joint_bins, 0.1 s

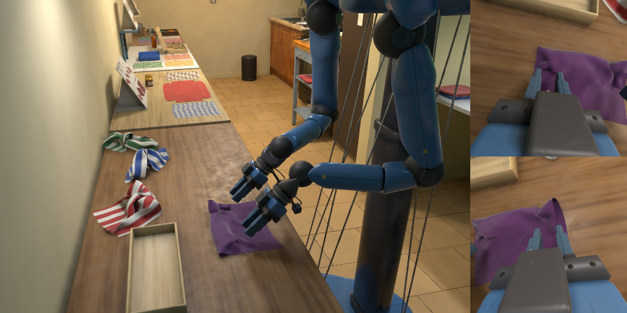R joints -41 -18 109 -33 -60 50, 421 -57 864, 70 -1 -71, -1 -100 0, 30. L joints -23 -24 114 -21 -49 31, 423 136 864, 70 0 -71, 0 -100 0, 30. Torso joints 744. Base. Camera 647 1065 1540, -18 -89 -42, -98 21 -2

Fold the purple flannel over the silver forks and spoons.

130 128 135 139 115 120 82 130 129 134 138 109 120 81 128 128 128 128
